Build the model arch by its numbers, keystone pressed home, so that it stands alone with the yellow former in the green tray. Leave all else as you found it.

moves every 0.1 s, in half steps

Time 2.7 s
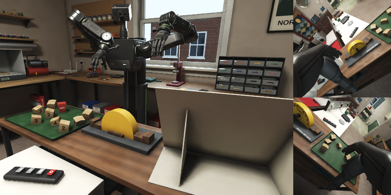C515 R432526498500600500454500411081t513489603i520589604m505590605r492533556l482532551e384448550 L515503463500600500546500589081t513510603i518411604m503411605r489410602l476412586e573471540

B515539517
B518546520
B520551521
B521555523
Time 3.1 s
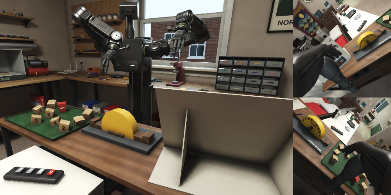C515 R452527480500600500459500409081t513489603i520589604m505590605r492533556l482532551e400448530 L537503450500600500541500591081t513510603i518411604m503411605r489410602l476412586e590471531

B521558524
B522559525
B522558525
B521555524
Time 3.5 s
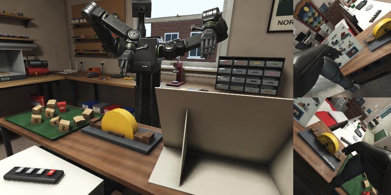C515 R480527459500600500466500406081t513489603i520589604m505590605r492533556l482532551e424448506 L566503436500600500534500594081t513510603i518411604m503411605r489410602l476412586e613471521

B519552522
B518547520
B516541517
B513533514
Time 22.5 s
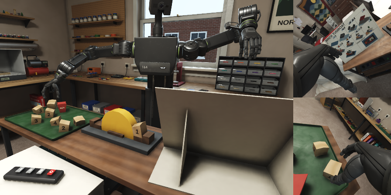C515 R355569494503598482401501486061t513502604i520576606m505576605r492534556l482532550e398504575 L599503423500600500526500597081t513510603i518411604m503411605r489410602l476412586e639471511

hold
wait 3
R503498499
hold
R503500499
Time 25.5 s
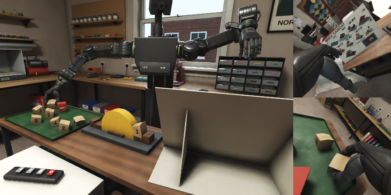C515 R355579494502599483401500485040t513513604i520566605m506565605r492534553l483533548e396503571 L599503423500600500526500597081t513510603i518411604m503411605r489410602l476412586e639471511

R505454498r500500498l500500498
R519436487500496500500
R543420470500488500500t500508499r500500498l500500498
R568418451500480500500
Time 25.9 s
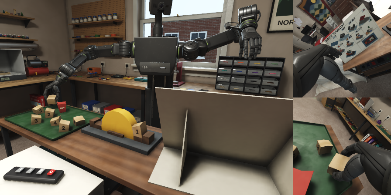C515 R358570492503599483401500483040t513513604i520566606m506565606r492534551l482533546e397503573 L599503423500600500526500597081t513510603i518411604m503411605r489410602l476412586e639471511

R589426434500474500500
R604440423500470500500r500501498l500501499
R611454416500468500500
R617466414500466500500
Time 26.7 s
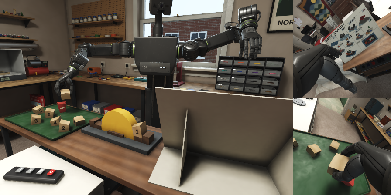C515 R392556465508599485413500451040t513513604i520566606m506565606r492535549l482534544e391499556 L599503423500600500526500597081t513510603i518411604m503411605r489410602l476412586e639471511

R619490413500468500500e482484385
R619494413500468500500e489482379
R619494413498468499500e501478374 Le498496499
R619498413498466499500e507482375
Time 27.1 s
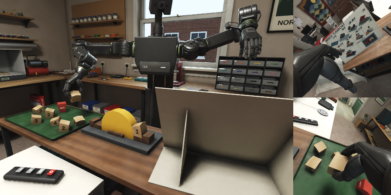C515 R412555450511599487424500436040t513513604i520566606m506565606r492535549l482534544e389497536 L599503423500600500526500597081t513510603i518411604m503411605r489410602l476412586e639470511

R619498415498466499500e520482370
R619502415499466497500
R617506414500466500500
R617514414500468500500
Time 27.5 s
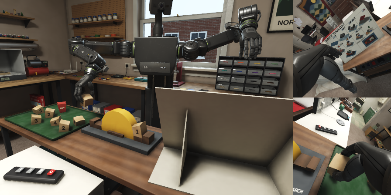C515 R431555436513599489437500422040t513513604i520566606m506565606r492535549l482534544e392494515 L599503423500600500526500597081t513510603i518411604m503411605r489410602l476412586e639470511

R616522416498470499500e554502379
R599534428498476499500 Le502506496
R571544450498484499500
R541544471
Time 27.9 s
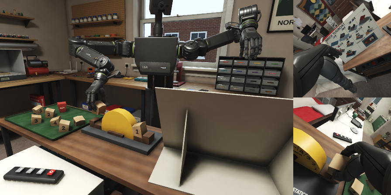C515 R448561423514599492449500414040t513513604i520566606m506565606r492535549l482534544e400496497 L600503423500600500526500597081t513510603i518411604m503411605r489410602l476412586e639471511

hold
hold
hold
hold
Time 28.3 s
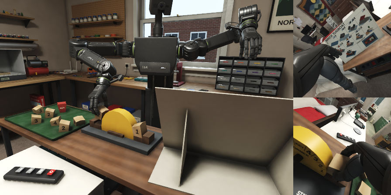C515 R450564421515599491450500413040t513513604i520566606m506565606r492535549l482534544e402498495 L599503423500600500526500597081t513510603i518411604m503411605r489410602l476412586e639471511

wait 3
R498498504
hold
R498498504
hold
hold
R496512503499498497500
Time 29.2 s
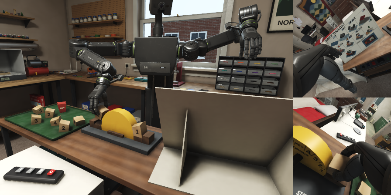C515 R450564421515599491450500413040t513513604i520566606m506565606r492535549l482534544e402498495 L599503423500600500526500597081t513510603i518411604m503411605r489410602l476412586e639471511

R494526504499496497500
R494534504
R493534505
R496528505
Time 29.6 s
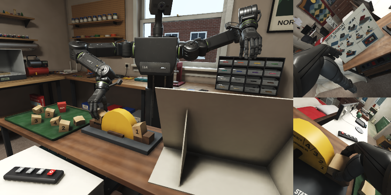C515 R449570422516598491452500412040t513513604i520566606m506565606r492535549l482534544e402500495 L599503423500600500526500597081t513510603i518411604m503411605r489410602l476412586e639471511

R496520505
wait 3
Rt501506499i500497499m499496499r500501499
R499498502t500502500i500499500m500499500r500501500
Rt500499500i500501500m500501500r500499500
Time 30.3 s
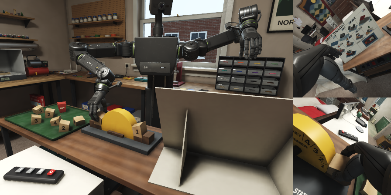C515 R449571422516598491452500412041t513512604i520566605m505565605r492535548l482534544e402502496 L600503423500600500526500597081t513510603i518411604m503411605r489410602l476412586e639471511

R499492502t500499500i500502500r500499500
R499476502t500498500i500502500m500502500
R496458503500498500500t500498500i500503500m500503500e496472505
R484440501499490497500t500495500i500505500m500506500r500500501l500500501
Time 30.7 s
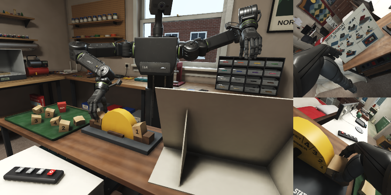C515 R449569422516598491452500412046t513510604i520568605m506568606r492534549l482534544e401500496 L599503423500600500526500597081t513510603i518411604m503411605r489410602l476412586e639471511

R466434501499482497500t500492500i500508500m500509500r500500503l500499502
R446450501498470495500t500494500m500507500l501498503
R430472502498462495500
R422494500497458492500r500500502l500499502
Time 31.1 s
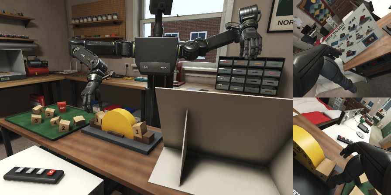C515 R442560422519598494465501406060t513503605i520576605m506576606r492534551l482532547e397495504 L600503423500600500526500597081t513510603i518411604m503411605r489410602l476412586e639471511

R418508500497456492500
R416516499497454492500r500500502l500500501
R417518498497454492500l500500501
R417518498497456492500r500500502
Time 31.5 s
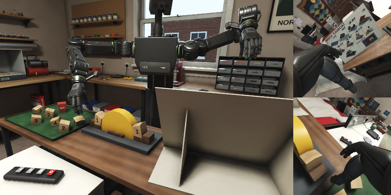C515 R429562422525597499490502401061t513503604i520576605m506576606r492534554l482532549e393495512 L599503423500600500526500597081t513510603i518411604m503411605r489410602l476412586e639471511

R418520496496456494500l500500501
R419522497499456493500
R421524498499454493500l500501501
R427528500499458493500
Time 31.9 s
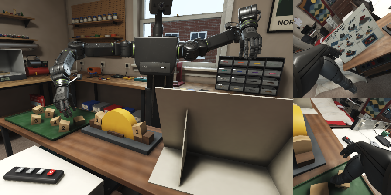C515 R415566421528596506514502401061t513503604i520576605m506576606r492534555l482532550e393501512 L599503423500600500526500597081t513510603i518411604m503411605r489410602l476412586e639471511

R436528500496466494500
R457522502
R477512502499490497500
hold
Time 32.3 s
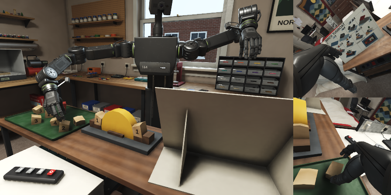C515 R407570421530595509529500404061t513503604i520576605m506576606r492534555l482533550e395507509 L599503423500600500526500597081t513510603i518411604m503411605r489410602l476412586e639471511

R499500502500498500500
hold
hold
hold
R501518503499502502500t500501500
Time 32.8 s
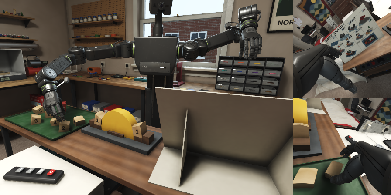C515 R407570421530595509530500404061t513503604i520576605m506576606r492534555l482533550e395507509 L599503423500600500526500597081t513510603i518411604m503411605r489410602l476412586e639471511

R501538503t500506500i499498500m500497499l501500499e505510489
R501548503t500502500m500498500l501500500e508516488
R499544502t500503500
R499536502t500507500i500496500m500496500r500500499l500500499
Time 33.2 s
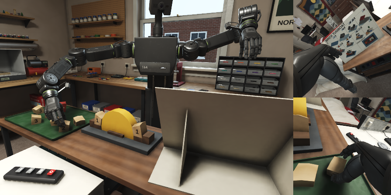C515 R407578421530595509529500404055t513507604i519574605m506574605r492534555l483533550e396509507 L599503423500600500526500597081t513510603i518411604m503411605r489410602l476412586e639471511

R499528502t500501500i501500500m500499500r500500501l499500500
R499518502t500498500i500499500m500499500
Rl500500501
hold
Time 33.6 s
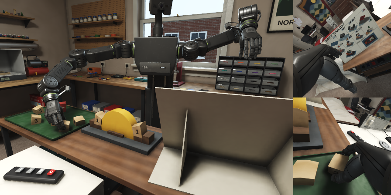C515 R407581421529595509529500404054t513507605i520573605m506573605r492534556l482533550e397511507 L599503423500600500526500597081t513510603i518411604m503411605r489410602l476412586e639471511

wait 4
R502498501
hold
hold
R501498503t500506500i500495500m500494500
Rt500511500i500489500m500489500
Rt500512500i500489500m500488500
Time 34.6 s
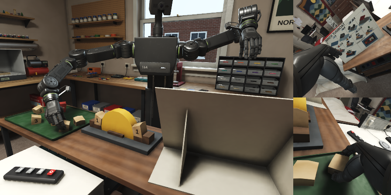C515 R407581421529595509529500404043t513511605i520567606m506567606r492534556l482533550e397511507 L599503423500600500526500597081t513510603i518411604m503411605r489410602l476412586e639471511

Rt500511500i500488500m500488500
Rt500503499i500500499m499499499r500500499
Rt501508499i500499499m499499498r500500497l500500498
R501496503t501510498
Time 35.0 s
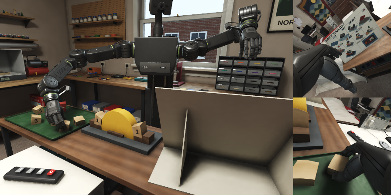C515 R407581421529595509529500404041t513511605i520565605m505565606r492534555l482533550e397511507 L599503423500600500526500597081t513510603i518411604m503411605r489410602l476412586e639471511

R501486503i500496500m500496499r499500498l501500498
R504472502m500495499r499500498l501500498
R510456503499502502500
R526446501499510506500i499495499r500500498l500500498
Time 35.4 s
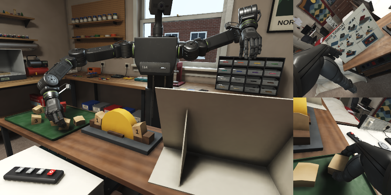C515 R407577421529595509528500404040t513512604i520565606m505565605r491534552l482533547e396510508 L599503423500600500526500597081t513510603i518411604m503411605r489410602l476412586e639471511

R547436503498522513500
R565436503498534519500r500500498l500500498
R578436504497540521500
R584440505497542521500
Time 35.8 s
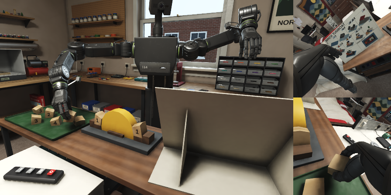C515 R416568421521598504513502401040t513512604i519565605m505565605r492534550l482533545e393499511 L599503423500600500526500597081t513510603i518411604m503411605r489410602l476412586e639471511

R587444504497544521500t500508499r500501499l500501499
R586446501499546521500
R584448501499546521500
R586450497500546522500
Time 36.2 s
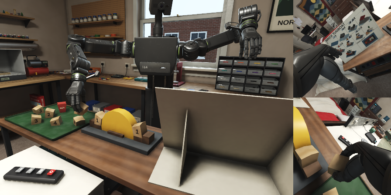C515 R430559422509600501488502401040t513512604i519565605m505565605r492535549l482534544e395490508 L599503423500600500526500597081t513510603i518411604m503411605r489410602l476412586e639471511

R588454498500546522500
R590462497503546521500e563468406
R592474498505546522500e578462398
R583496498507540519500e586468399
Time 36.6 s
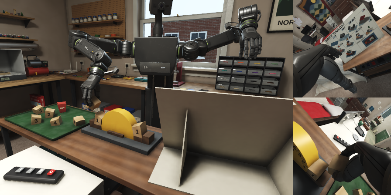C515 R444553421497600502463501407040t513512604i519565605m505565605r492535549l482534544e404485494 L599503423500600500526500597081t513510603i518411604m503411605r489410602l476412586e639471511

R565522498506530514500e578480417
R541532498505518509500e559492442
R518526500
hold
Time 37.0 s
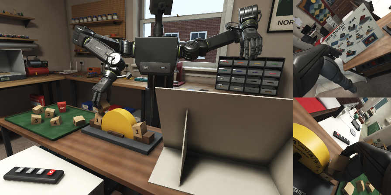C515 R453557420491599506451501413040t513512604i519565605m505565605r492535549l482534544e414482483 L600503423500600500526500597081t513510603i518411604m503411605r489410602l476412586e639471511

hold
hold
hold
R502508501
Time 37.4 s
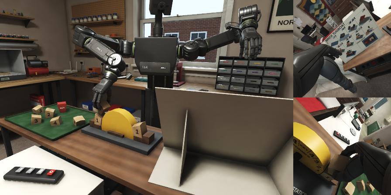C515 R453558420491599506451501413040t513512604i519565605m505565605r492535549l482534544e415482482 L600503423500600500526500597081t513510603i518411604m503411605r489410602l476412586e639471511

R503518499
R501524498
R501522498498500499500
R503518499
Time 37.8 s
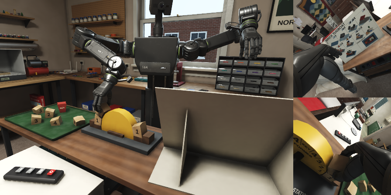C515 R453561419491599506451501413040t513512604i519565605m505565605r492535549l482534544e415485481 L600503423500600500526500597081t513510603i518411604m503411605r489410602l476412586e639471511

R502512501
hold
R499502502
hold
